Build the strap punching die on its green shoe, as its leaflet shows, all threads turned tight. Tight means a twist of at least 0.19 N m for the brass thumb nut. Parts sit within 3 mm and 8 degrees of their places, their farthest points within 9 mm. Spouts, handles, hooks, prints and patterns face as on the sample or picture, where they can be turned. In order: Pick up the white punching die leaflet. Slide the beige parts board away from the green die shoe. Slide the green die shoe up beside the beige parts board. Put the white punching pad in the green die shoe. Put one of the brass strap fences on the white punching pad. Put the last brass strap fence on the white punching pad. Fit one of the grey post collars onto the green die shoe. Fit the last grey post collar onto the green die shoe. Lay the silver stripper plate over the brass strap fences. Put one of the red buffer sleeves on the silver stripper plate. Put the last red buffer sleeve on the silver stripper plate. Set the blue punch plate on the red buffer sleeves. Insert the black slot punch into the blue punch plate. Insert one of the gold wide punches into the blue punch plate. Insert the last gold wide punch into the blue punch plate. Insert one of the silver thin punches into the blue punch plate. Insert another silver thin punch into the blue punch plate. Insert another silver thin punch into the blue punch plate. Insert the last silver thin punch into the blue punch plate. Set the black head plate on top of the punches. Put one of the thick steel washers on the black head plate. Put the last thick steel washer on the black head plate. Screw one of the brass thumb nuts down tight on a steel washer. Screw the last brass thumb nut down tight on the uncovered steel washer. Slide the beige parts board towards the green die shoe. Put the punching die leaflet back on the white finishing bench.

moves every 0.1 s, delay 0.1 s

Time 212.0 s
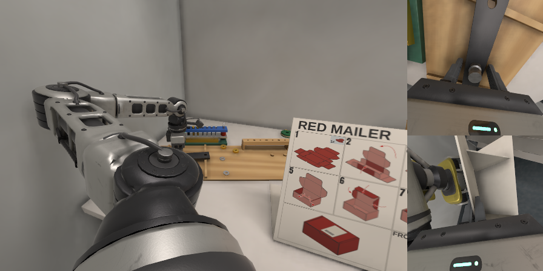C529 R558558215445582519583550526002e577504134 L477595376500600500510500401042e430524324 E574529

L500500500500500500490
L500500500500500500490
L500500500500500500490
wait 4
L502488504
L505476509
L510464517501501500500
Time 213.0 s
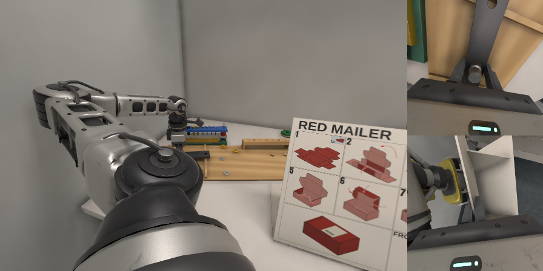C529 R558558215445582519583550526002e577504134 L478593377500600499510500401043e430524324 E574529

L514457522501502500500
L517455528500502499500e519500521
L519456532500502499500e525504526
L522461537501503500500
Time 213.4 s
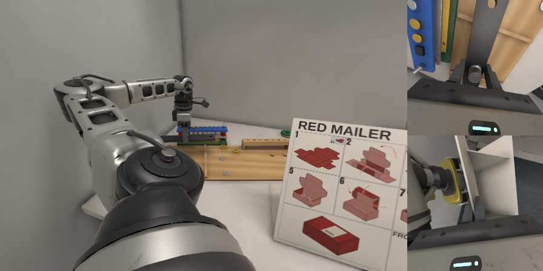C529 R558559215445582519583550526002e577504134 L484576387500600499508499400043e436523330 E574529

L525469541501503500500
L528480545501503500500
L527491545501503500500
L522501535501503500500
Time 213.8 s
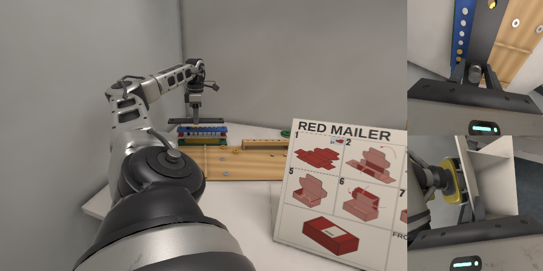C529 R558559215445582519583550526002e577504134 L494566405500600500503500400043e453526344 E574529

L514506523
L506503512501500500500
hold
hold
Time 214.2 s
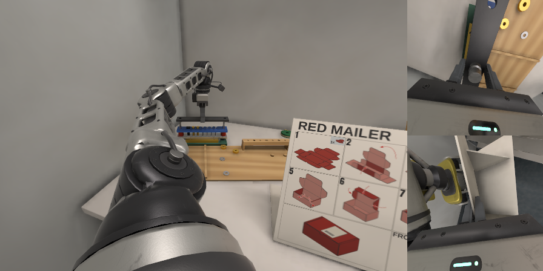C529 R558559215445582519583550526002e577504134 L499569414500600499501499400043e469532351 E574529

hold
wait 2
L500496498
hold
L499496498
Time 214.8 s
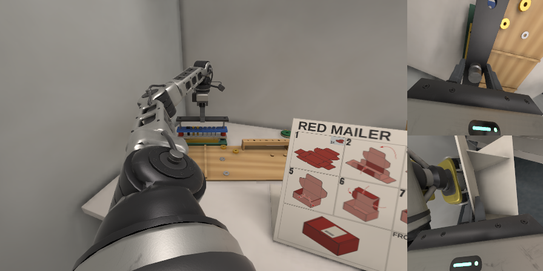C529 R558559215445582519583550526002e577504134 L499569414500600500501500400043e469532351 E574529

hold
hold
hold
L499501500500500499500
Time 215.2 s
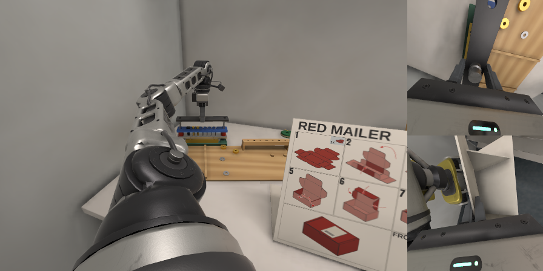C529 R558559215445582519583550526002e577504134 L499568414500600500501500400043e469532351 E574529

L499506500
L499507499
L500504499
L500503499
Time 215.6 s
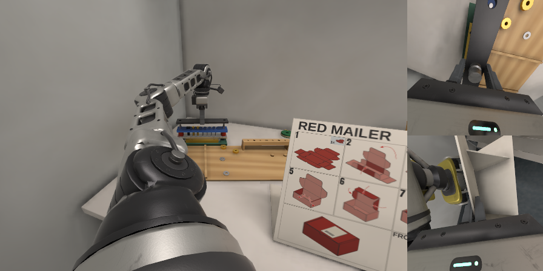C529 R558559215445582519583550526002e577504134 L499572414501600500501500400043e467531351 E574529

L500504499
L499505499
L499505499
L499505499
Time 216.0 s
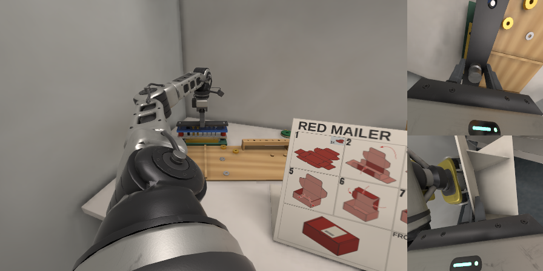C529 R558559215445582519583550526002e577504134 L499575414501600500501500400043e467531350 E574529

L500504499
L500501499
hold
hold
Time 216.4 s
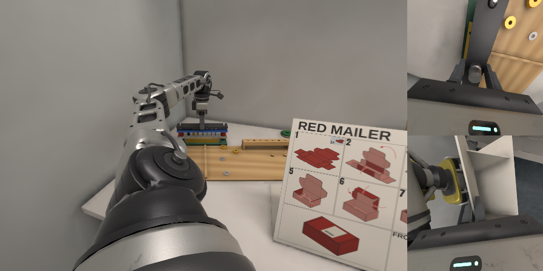C529 R558559215445582519583550526002e577504134 L499578414500600500501500400043e466531350 E574529

L500501499500500500512
hold
L500500500
hold
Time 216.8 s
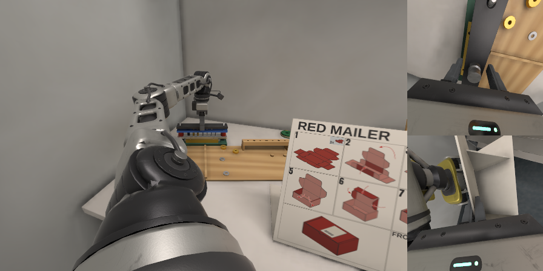C529 R558559215445582519583550526002e577504134 L499578414500600500501500400055e466531351 E574529

hold
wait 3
L501501501
hold
hold
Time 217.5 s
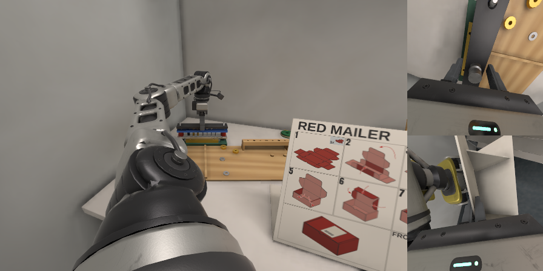C529 R558559215445582519583550526002e577504134 L499578415500600500501500400055e466531351 E574529

hold
L499486500
L500470500
L501458498
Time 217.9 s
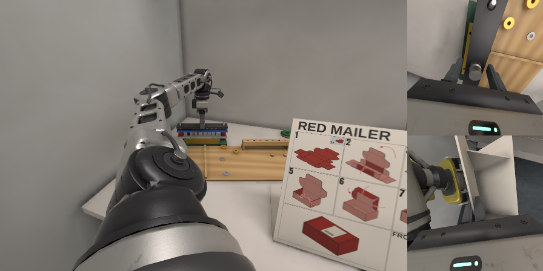C529 R558559215445582519583550526002e577504134 L499574415500600500501500400055e467531351 E574529

L504454493
L511464480500497500500
L519478466500494500500
L523497458500493501500
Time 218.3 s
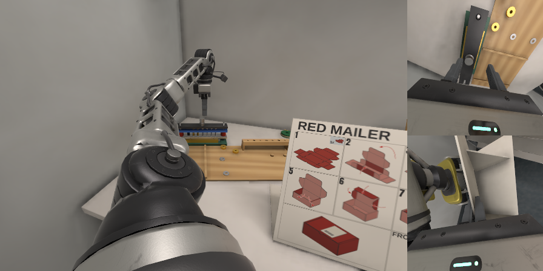C529 R558559215445582519583550526002e577504134 L503557409501600500504500400055e470532352 E574529

L524513457500493500500
L521529461499494500500
L517540467498495500485
L515546471498495499500
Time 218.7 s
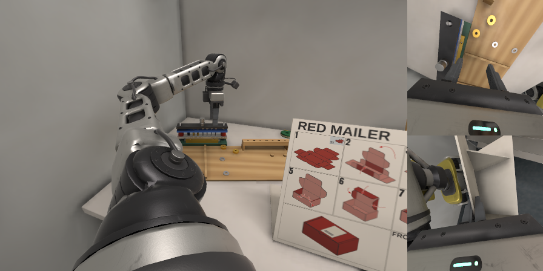C529 R558559215445582519583550526002e577504134 L512564392500600501513501401049e459527348 E574529

L514547473499496499500e492499496
L514546475500496500500e497503499
L513544477500495500500
L509537483
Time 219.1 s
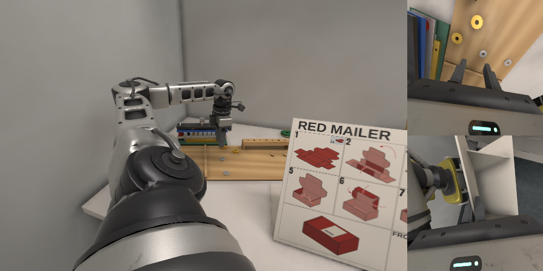C529 R558559215445582519583550526002e577504134 L519584381500600501520501402040e456526346 E574529

L505527489
L503514495
L501505498
hold
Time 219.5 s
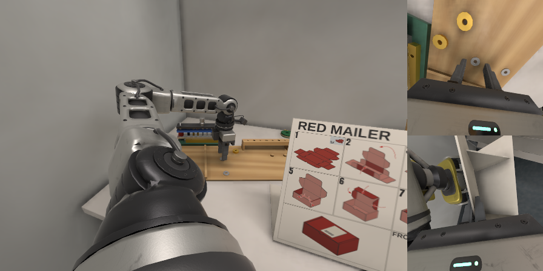C529 R558559215445582519583550526002e577504134 L521594377500600500522500402040e457526346 E574529

hold
L500504500499500500500
L500509501
L500511500
L500509500
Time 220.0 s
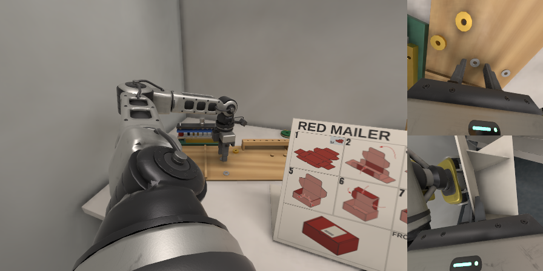C529 R558559215445582519583550526002e577504134 L521596377500600499522499402040e457527347 E574529

hold
hold
L500500500500500500460
hold
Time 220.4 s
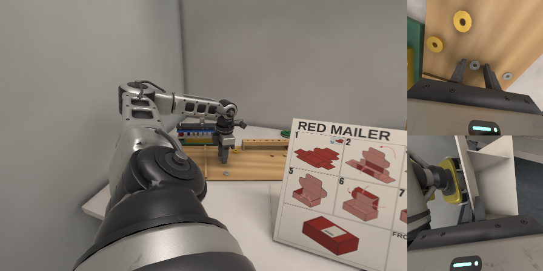C529 R558559215445582519583550526002e577504134 L521598377500600500521500402040e458527347 E574529

hold
hold
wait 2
L500488504
L500475509
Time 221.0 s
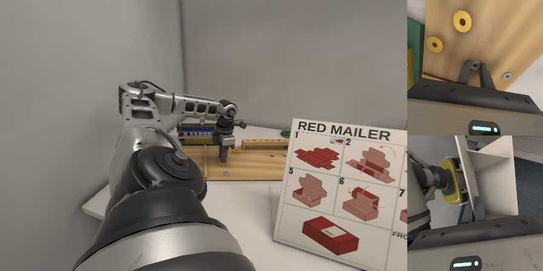C529 R558559215445582519583550526002e577504134 L521598377500600499521500402022e458527347 E574529

L502468518
L503467526
L504468534500500500500
L505469538
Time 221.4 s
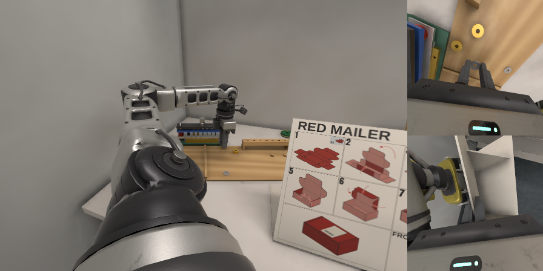C529 R558559215445582519583550526002e577504134 L522584386500600499522499402022e460528348 E574529

L506471540
L505471540501500500500
L504473540
L504475538
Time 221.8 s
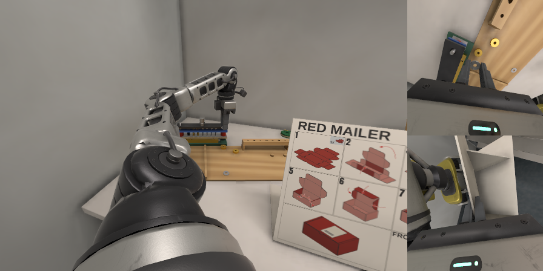C529 R558559215445582519583550526002e577504134 L523571403501600499522499402022e473534353 E574529

L504485530
L504494521501500501500
L501499512
hold
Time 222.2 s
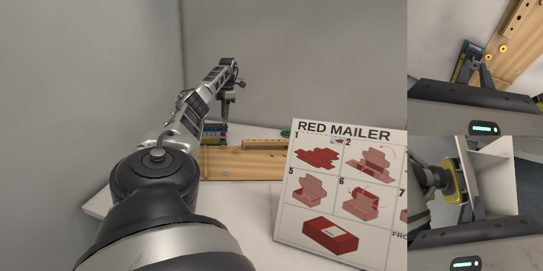C529 R558559215445582519583550526002e577504134 L525566414501600498522498402022e492535354 E574529

hold
hold
L501507501
L501514501501499500500
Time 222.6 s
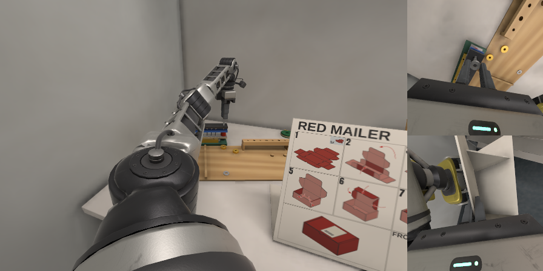C529 R558559215445582519583550526002e577504134 L525566415500600499522499402022e494534354 E574529

L500514501
L499510500
L500508500
L500508500
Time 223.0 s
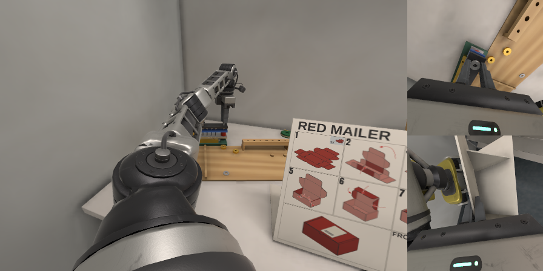C529 R558559215445582519583550526002e577504134 L525571415500600500523500403022e491536354 E574529

L500509500
L500509501
L500505500
hold
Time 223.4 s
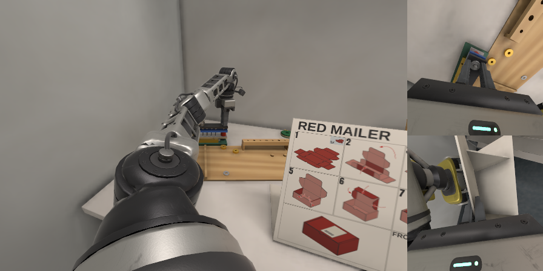C529 R558559215445582519583550526002e577504134 L525575415500600500523500403022e490538354 E574529

hold
hold
L500500500500500500514
hold
hold
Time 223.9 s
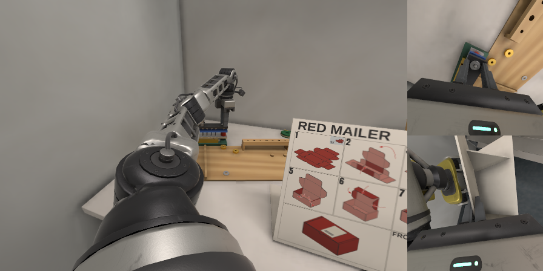C529 R558559215445582519583550526002e577504134 L525575415500600500523500403036e490538354 E574529

hold
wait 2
L500487500
L500474498
L500473485500499500500
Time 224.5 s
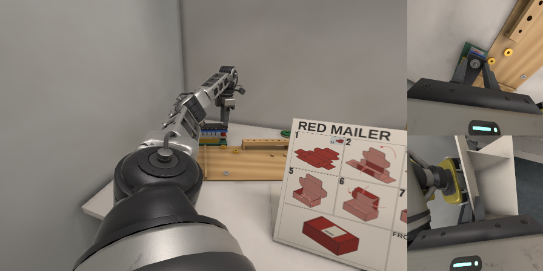C529 R558559215445582519583550526002e577504134 L525571415500600500523500403036e490537354 E574529

L499482471500498500504
L497498461500496500500
L497513456500495500500
L497522453499495500500
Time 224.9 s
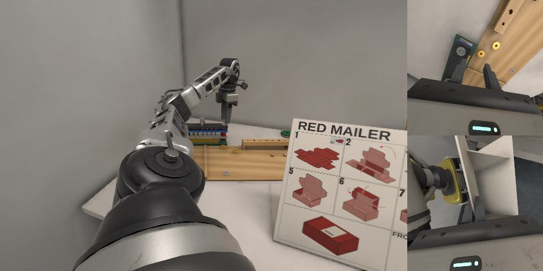C529 R558559215445582519583550526002e577504134 L525567402500600501526501404040e480536354 E574529

L497524452499495500500e460481489
L497525452498495500500e467486488
L498525453498495499500
L497525454499495499500
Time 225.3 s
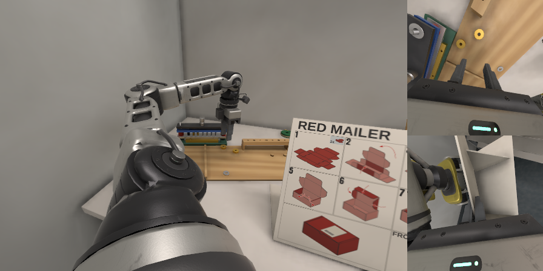C529 R558559215445582519583550526002e577504134 L524576383499600501533501406040e462529349 E574529

L497525454499495500500
L498525455499495500500
L498525458499495500500
L498523468
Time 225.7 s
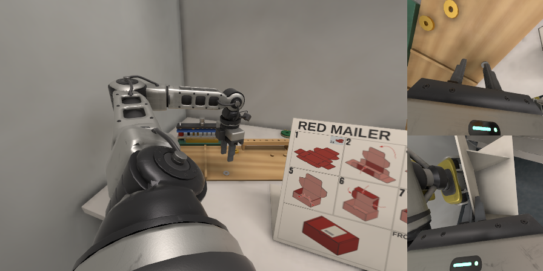C529 R558559215445582519583550526002e577504134 L523587363500600501540501408040e454524345 E574529

L498519481
L499511491
hold
L500500500
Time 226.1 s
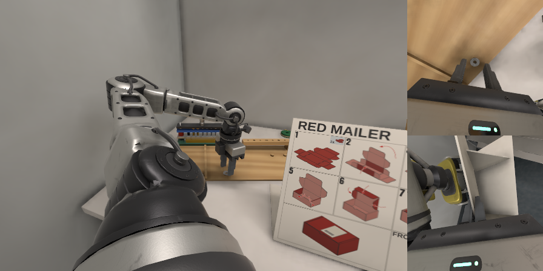C529 R558559215445582519583550526002e577504134 L523594356500600500541500409040e453523344 E574529

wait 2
L500504501
L500509501
L500511500
L500509500
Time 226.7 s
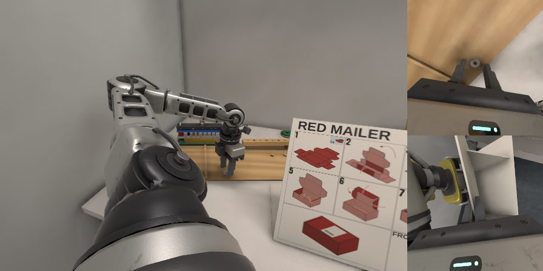C529 R558559215445582519583550526002e577504134 L523595356500600500541500409040e454523344 E574529

L499505500
hold
hold
L500500500500500500460
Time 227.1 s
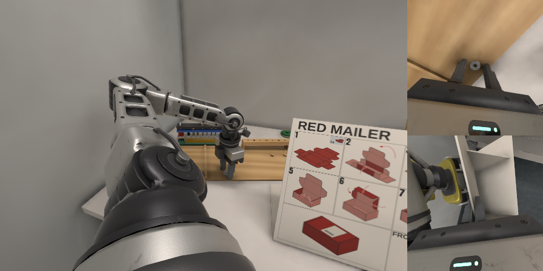C529 R558559215445582519583550526002e577504134 L523598356500600500541500409040e454523345 E574529

hold
hold
hold
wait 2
L495489507
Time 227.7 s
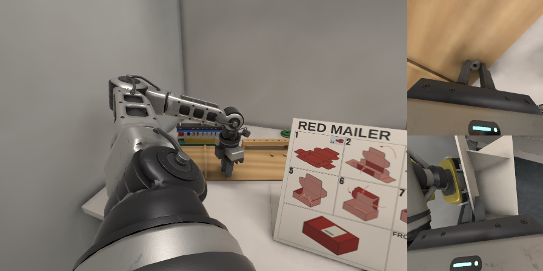C529 R558559215445582519583550526002e577504134 L523598356500600500541500409022e454523344 E574529

L488478515500499500500
L478473526500495500500e482492488
L471475534500491500500e482493487
L468477539500490500500e484494488
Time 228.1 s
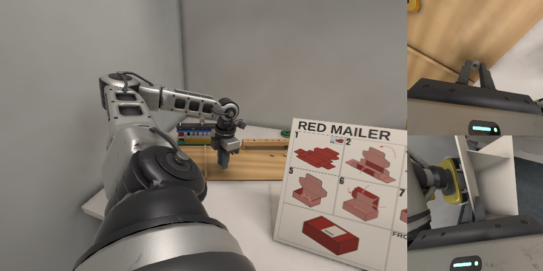C529 R558559215445582519583550526002e577504134 L517590362500600500544500410022e450521342 E574529

L467479540500491500500
L466480541500492500500
L466480541500492500500
L467479540500492501500
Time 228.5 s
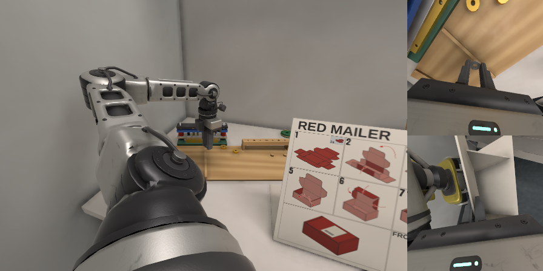C529 R558559215445582519583550526002e577504134 L503581379501600500556499417022e445518337 E574529

L467479540501492501500
L467480540501492501500e507502506
L467480541500491500500e511505509
L467480541500490500500e516506512
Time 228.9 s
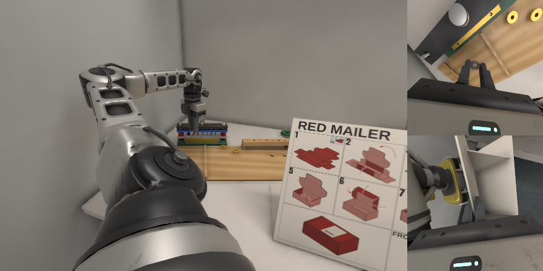C529 R558559215445582519583550526002e577504134 L488572396500600500566500425022e446518338 E574529

L468482539501490501500
L475491531501493501500
L483499522
L491502512
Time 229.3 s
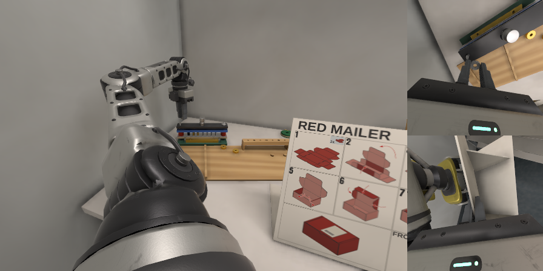C529 R558559215445582519583550526002e577504134 L475565411500600499575499434022e454520344 E574529

hold
hold
hold
L499508499
